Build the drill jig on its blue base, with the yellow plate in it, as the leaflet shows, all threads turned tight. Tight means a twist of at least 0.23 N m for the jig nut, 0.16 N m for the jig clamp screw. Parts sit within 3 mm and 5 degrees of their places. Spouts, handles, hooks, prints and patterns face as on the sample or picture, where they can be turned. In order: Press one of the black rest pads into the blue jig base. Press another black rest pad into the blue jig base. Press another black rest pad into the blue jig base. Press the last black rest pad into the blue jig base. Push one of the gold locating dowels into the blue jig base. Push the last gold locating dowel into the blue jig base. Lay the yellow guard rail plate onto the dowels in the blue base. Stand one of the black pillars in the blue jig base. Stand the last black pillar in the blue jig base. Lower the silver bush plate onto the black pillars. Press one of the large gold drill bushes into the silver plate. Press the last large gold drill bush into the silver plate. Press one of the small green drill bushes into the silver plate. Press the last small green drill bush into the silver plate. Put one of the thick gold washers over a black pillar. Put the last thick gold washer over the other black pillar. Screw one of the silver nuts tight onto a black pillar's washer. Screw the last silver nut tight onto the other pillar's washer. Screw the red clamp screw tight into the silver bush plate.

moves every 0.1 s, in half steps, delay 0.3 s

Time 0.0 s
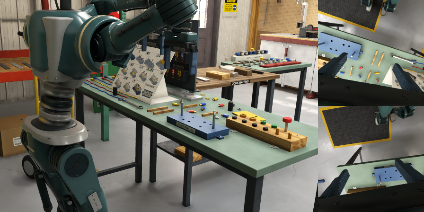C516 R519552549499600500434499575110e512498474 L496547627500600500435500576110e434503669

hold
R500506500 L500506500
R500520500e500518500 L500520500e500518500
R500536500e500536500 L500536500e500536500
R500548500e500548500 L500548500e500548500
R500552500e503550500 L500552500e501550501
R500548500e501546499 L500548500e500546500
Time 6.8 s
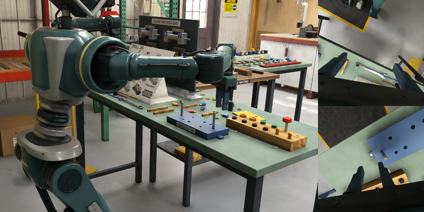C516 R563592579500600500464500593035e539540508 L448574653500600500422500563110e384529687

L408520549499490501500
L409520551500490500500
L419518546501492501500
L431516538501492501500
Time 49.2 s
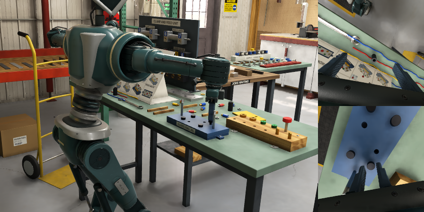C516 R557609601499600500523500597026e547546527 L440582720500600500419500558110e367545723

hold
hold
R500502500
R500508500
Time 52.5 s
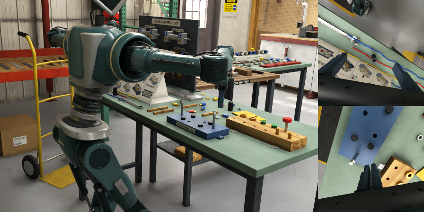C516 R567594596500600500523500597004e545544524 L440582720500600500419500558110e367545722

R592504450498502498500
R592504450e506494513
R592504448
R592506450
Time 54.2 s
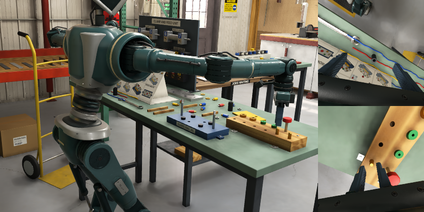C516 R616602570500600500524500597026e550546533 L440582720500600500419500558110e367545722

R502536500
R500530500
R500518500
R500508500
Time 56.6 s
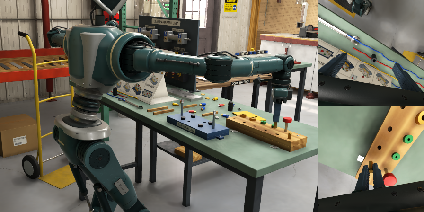C516 R613598572500600500524500597010e549545531 L440582720500600500419500558110e367545722

R401502547
R401504549
R401500549502500500500
R403500549
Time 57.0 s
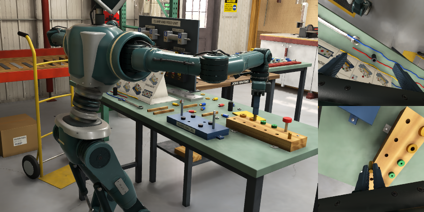C516 R594596581500600500524500597010e545544524 L440582720500600500419500558110e367544722

R403502547
R401502549
R401500549e513494520 Le500502500
R401500549e518492531
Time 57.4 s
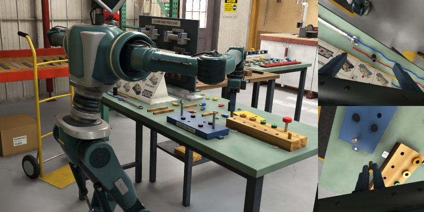C516 R573596590501600500524500597010e543544521 L440582720500600500419500558110e367544722

R401504547
R407510546
R425526536
R446542525502498500500
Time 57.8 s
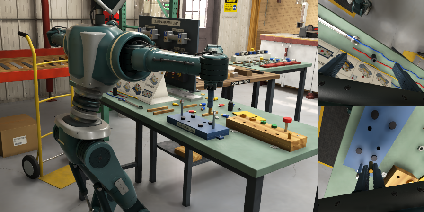C516 R552596600501600500524500597010e546543525 L440582720500600500419500558110e367544722

R472542512
R489532505
R500516502
R502506500
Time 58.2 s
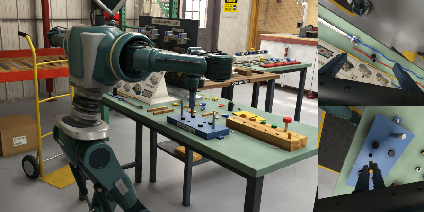C516 R537601607500600500524500597010e551545533 L440582721500600500419500558110e367545722

hold
hold
R498506498
R499514496502500500500
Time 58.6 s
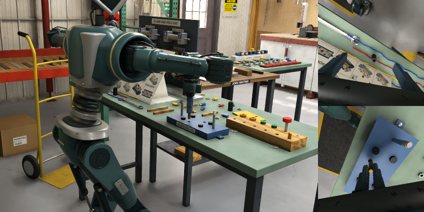C516 R535606608500600500523500597010e551547534 L440582720500600500419500558110e367545722

R499518496
R500518498
R500516500
R500514500
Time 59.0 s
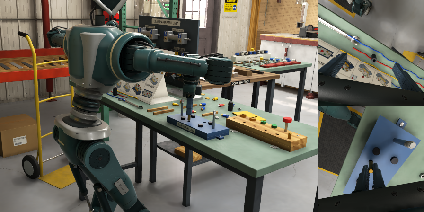C516 R535607607500600501523499597010e551547534 L440582720500600500419500558110e367545722

R500514500
hold
hold
R500512500500500502510
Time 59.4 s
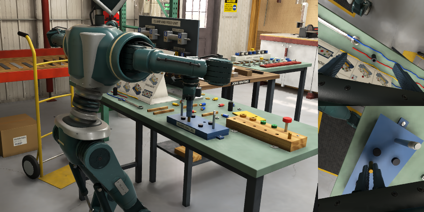C516 R535609607501600501523498597010e550548533 L440582720500600500419500558110e367545722

R500512500500500502508
hold
hold
R500494500
R500490500
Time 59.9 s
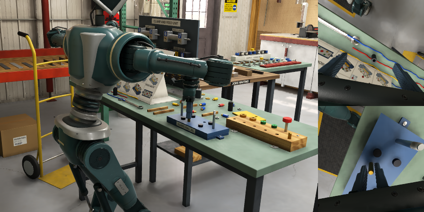C516 R535611608500600501523499597018e551549534 L440583720500600500419500558110e367545722

R500482500
R500474500
R500472500
R500478500
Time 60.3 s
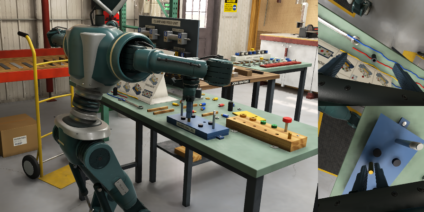C516 R535610608500600501523499597018e550548533 L440582720500600500419500558110e367545722

R500488500
hold
hold
R500500500500500500482
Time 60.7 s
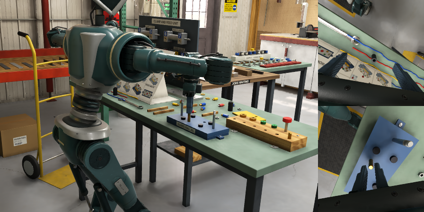C516 R535605607500600501523499597018e550547533 L440582720500600500419500558110e367545722

hold
hold
hold
hold
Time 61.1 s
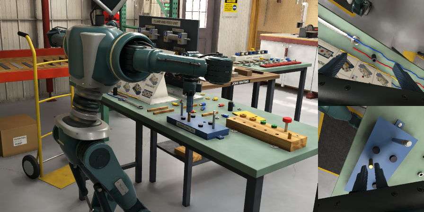C516 R535604607500600501523499597013e550547533 L440582720500600500419500558110e367545722

R500506500
R500514500
R500524500e501498504
R500530500e501502506
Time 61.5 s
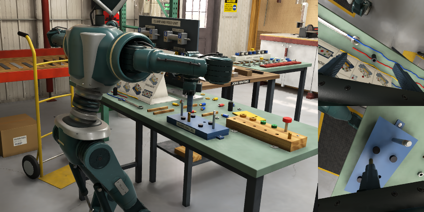C516 R535604607500600501523499597000e550547533 L440582720500600500419500558110e367545722

R500540498498500500500
R501548496
R501548496
R500542498
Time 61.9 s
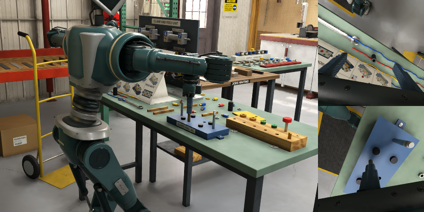C516 R535606608501600502523498597000e551546533 L440582720500600500419500558110e367545722

R500542498
hold
hold
R504502501500500500510 L506500501
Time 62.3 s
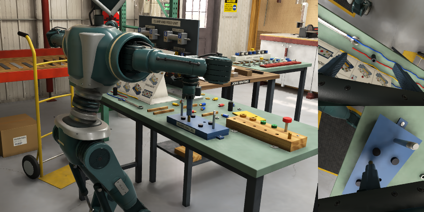C516 R535608608502600501523498597000e551547534 L439582720500600500419500558110e367545722

R504502501500500500505
hold
hold
R500504502
R500498502
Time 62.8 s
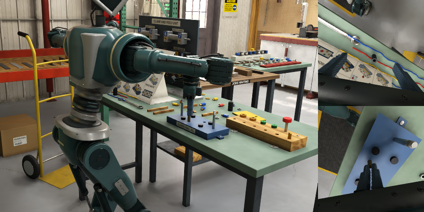C516 R536608608501600501523499597001e551547534 L440583720500600500419500558110e367545723

R500488502
R504466499
R511444491500502500500
R529436478500504502500
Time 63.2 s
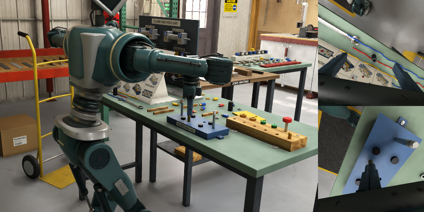C516 R536608608502600501523499597000e551547534 L440582720500600500419500558110e367545723

R554444459500506502500
R576462444500510500526
R583482435500510500500
R588496433500512500500
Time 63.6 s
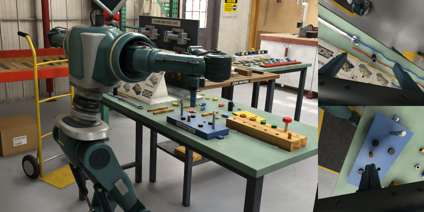C516 R540597605501600501525499597000e549544531 L440582720500600500419500558110e367545723

R588504431498512500500
R588504433498510500500
R588504433498510500500
R588504433498512500500
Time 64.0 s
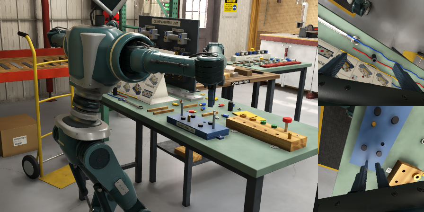C516 R557593592501600502532498595026e541544519 L440582720500600500419500558110e367545723

R586504433498512500500
R586504433500510500500
R586504433500510500500
R588504433498512500500
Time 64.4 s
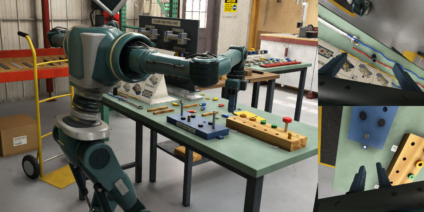C516 R576594578500600501540499592026e537545514 L440582720500600500419500558110e367545723

R587504435498512500500e516496516
R587504435498510500500e519492523 Le498496500
R587504435498510500500
R581506440498510500500
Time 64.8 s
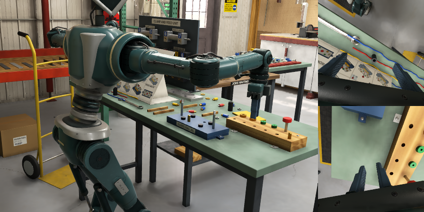C516 R594595564499600501547500588026e537545514 L440582720500600500419500558110e367545723

R572510447500510498500
R552512461500506498500
R533514476498504498500
R517512490
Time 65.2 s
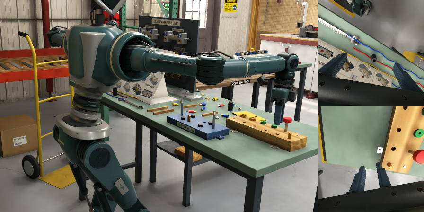C516 R611596551499600500553500585026e542544520 L440583720500600500419500558110e367544722

hold
hold
hold
B504502500
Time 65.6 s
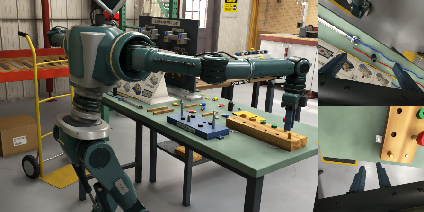C516 R618598546500600500556500583026e546545525 L440583720500600500419500558110e367544722

B515507500
R502502502 B527513500
R503502506 B533516500
B529514500
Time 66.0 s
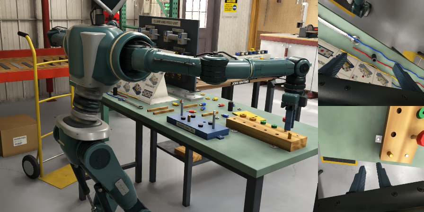C516 R618598547500600500556500583026e546545525 L441582721500600500419500558110e367544723

B515507500
hold
hold
hold
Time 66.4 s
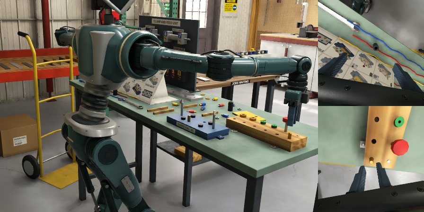C516 R625599560500600500555500583026e552545537 L447583734500600499419500558110e373544734

hold
hold
hold
R500508500
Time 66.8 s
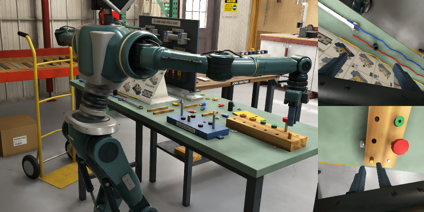C516 R625598559500600500556500583026e552545537 L447583733500600500419500558110e374544735

R500516502
R500532502
R500542502
R502542500
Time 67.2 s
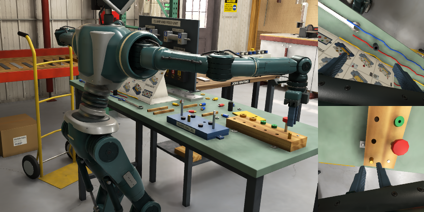C516 R625599559500600500556500583026e552545537 L447583733500600500419500558110e374544735

R500536500
R500526500
R500514500
R500506500
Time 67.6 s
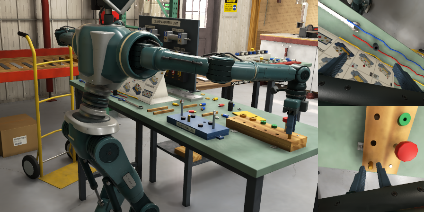C516 R625607559500600500556500583026e553547538 L447583733500600500419500558110e374544735

hold
hold
R500500500500500500474
hold
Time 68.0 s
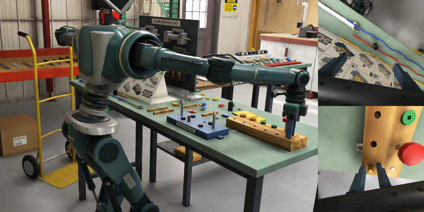C516 R625610560500600500556500583026e553548538 L447583733500600500419500558110e374544735

hold
hold
hold
hold
hold
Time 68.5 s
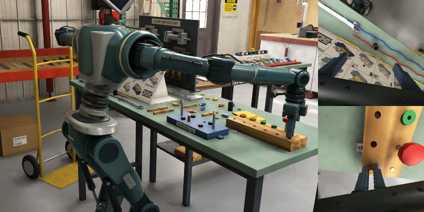C516 R625610559500600500556500583011e553548538 L447583733500600500419500558110e374544735

hold
R500490500
R500478500
R500464500
R498458502
R485450510
R469448520
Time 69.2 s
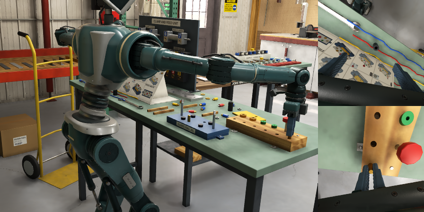C516 R625608559500600500556500583011e553547538 L447583733500600500419500558110e374544735

R445460537
R425480550500500500500
R413494559
R411500561
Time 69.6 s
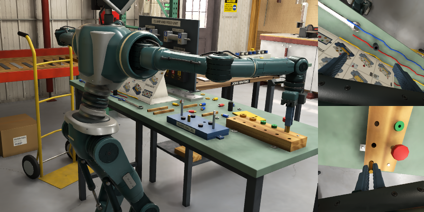C516 R622598561500600500555500583011e551545535 L447583733500600500419500558110e374544735

R411500561
R409500560
R409502560502500500500
R409502562
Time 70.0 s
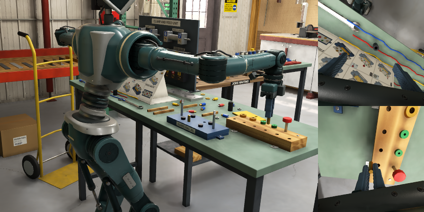C516 R605596572501600499555500583010e544544527 L447583733500600500419500558110e374544735

R411500563
R413500561
R411502561
R409502560
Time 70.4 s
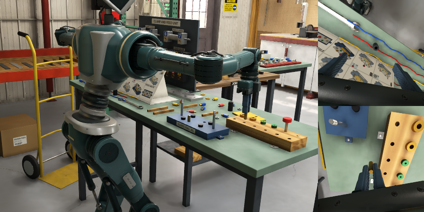C516 R586596585501600500555500583010e541544524 L447583733500600500419500558110e374544735

R411502561
R415508559e528496530 Le500502500
R433528546
R453542532
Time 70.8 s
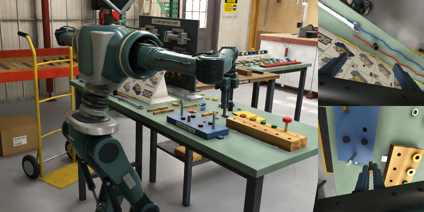C516 R567596597501600500555500583010e543545526 L447583733500600500419500558110e374544735

R474542515
R491530507
R500516502
hold
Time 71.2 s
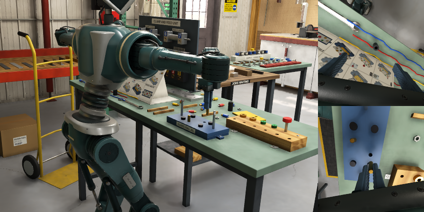C516 R553601606500600499555500583010e548545532 L447583733500600500419500558110e374545735

R500500498
hold
R500500500
R500508502
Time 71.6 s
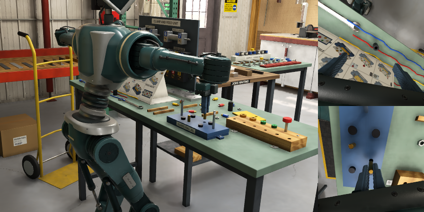C516 R551605607500600500555500583010e549546532 L447583733500600500419500558110e374545735

R500518502502500500500
R500522500
R502518498
R502516500
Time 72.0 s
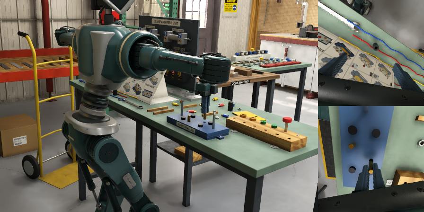C516 R551606607500600500555500583010e549546532 L447583733500600500419500558110e374545735

R500514500
R500514500
hold
hold
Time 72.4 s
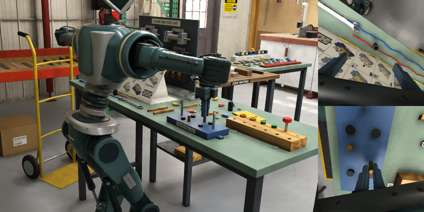C516 R552609607500600501556499583010e549547532 L447582733500600500419500558110e374544735

R500512498500500502510
R500512498500500502508
hold
hold
R498496502
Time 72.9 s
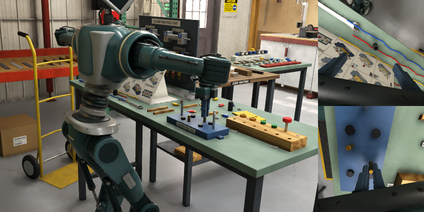C516 R551610607500600501556500583013e549547532 L447583733500600500419500558110e374545735

R500490500
R500482500
R500472500
R500470500
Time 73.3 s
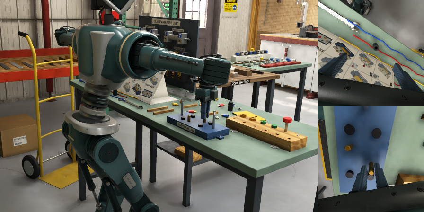C516 R551611607499600500556500583018e549547532 L447582733500600500419500558110e374545735

R502478500
R502488500
hold
hold
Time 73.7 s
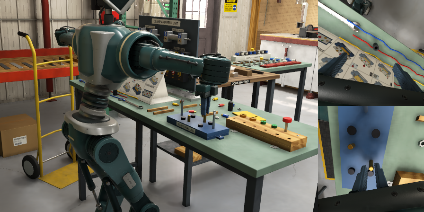C516 R551606607500600501556500583018e548546532 L447582733500600500419500558110e374545735

R500500500500500500482
hold
hold
hold
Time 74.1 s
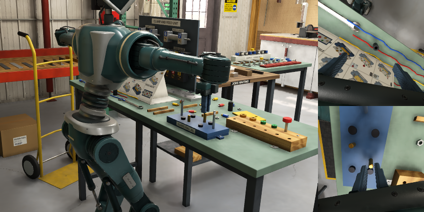C516 R552604607500600500555500583018e548546532 L447583733500600500419500558110e374545735

R500502498
R500506498
R500512500
R500522500
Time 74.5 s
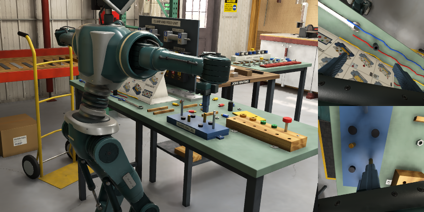C516 R552604607500600501555500583000e548546532 L447583733500600500419500558110e374545735

R500530500
R498542498
R500546498498500502500
R500548498
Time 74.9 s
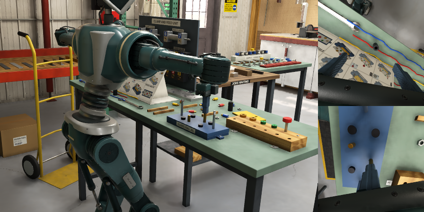C516 R552605607500600501555499583000e548546532 L447582733500600500419500558110e374544735

R500546498
hold
hold
hold
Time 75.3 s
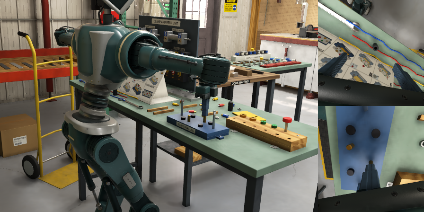C516 R552608608501600500555499583000e549547532 L446583733500600500419500558110e374544735

R500530498
R500516498
R502488500
R507460505500502502500
R531442522500510500500
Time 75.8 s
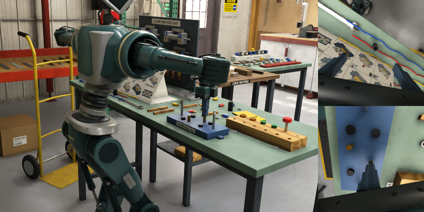C516 R552608608501600500555500583000e549547532 L446583733500600500419500558110e374545735

R557448540500516500540e529484540 Le502498500
R578476553500522500540e537488555
R587500558500524498540
R589514560500524498540
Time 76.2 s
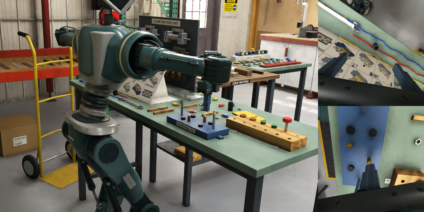C516 R554602609499600500558501582000e550546534 L447582733500600500419500558110e374545735

R590516563500524498540
R590518563500524498540
R590518563500524498540
R590518563500524498540
